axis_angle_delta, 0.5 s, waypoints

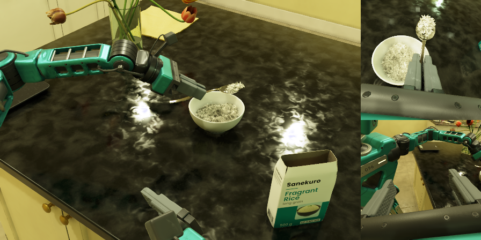R 339 -60 306, -48 85 -24, 80 53 28, 94. L 536 465 146, 85 -4 -52, -5 -100 0, 8. Camera 362 -390 716, 12 79 -60, 99 -15 0

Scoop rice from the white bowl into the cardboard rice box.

right position: 0.0 0.0 0.0
left position: 2.8 -7.8 3.8; rotation: 0.05 0.34 -0.94 7.2; gripper: 0.0
